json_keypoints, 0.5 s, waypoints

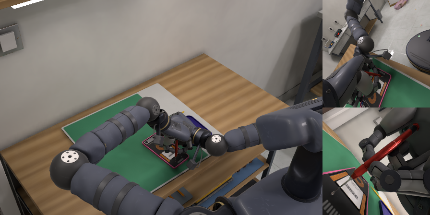R 608 68 836, 73 24 -64, 46 51 73, 0, tips 35 65 102, 20 42 63, 5 40 64, -10 38 59, -22 37 55. L 473 74 852, 7 3 -100, 23 97 4, 0, tips 17 -34 106, 20 -54 108, 6 -45 63, -10 -43 56, -22 -42 51. Base. Camera -283 470 1796, 69 -31 -66, -39 -92 2
{"right": {"points": [520.3, 38.9, 912.3, 603.6, 62.9, 828.7, 612.8, 73.1, 843.2], "thumb": [34.6, 65.0, 102.2], "index": [20.1, 42.3, 63.3], "middle": [5.4, 40.3, 64.3], "ring": [-9.7, 38.0, 58.8], "little": [-22.0, 37.3, 54.5]}, "left": {"points": [465.2, 70.2, 971.3, 475.6, 83.2, 852.0, 471.0, 63.8, 851.2], "thumb": [16.7, -34.3, 106.3], "index": [20.3, -53.5, 107.9], "middle": [6.0, -44.9, 63.3], "ring": [-9.8, -43.0, 56.3], "little": [-21.6, -41.5, 50.7]}, "base": [0.0, 0.0, 0.000]}

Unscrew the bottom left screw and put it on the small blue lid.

{"right": {"points": [520.4, 39.1, 912.4, 603.7, 63.0, 828.8, 612.9, 73.2, 843.3], "thumb": [34.5, 65.2, 102.2], "index": [20.2, 41.8, 64.0], "middle": [5.4, 40.0, 64.2], "ring": [-9.7, 38.0, 58.7], "little": [-21.7, 37.4, 54.7]}, "left": {"points": [466.8, 69.2, 969.8, 472.5, 85.6, 850.6, 473.8, 65.6, 849.6], "thumb": [17.1, -38.2, 103.5], "index": [20.4, -47.6, 103.9], "middle": [6.6, -45.0, 62.8], "ring": [-9.9, -43.0, 56.6], "little": [-21.7, -41.6, 51.7]}}
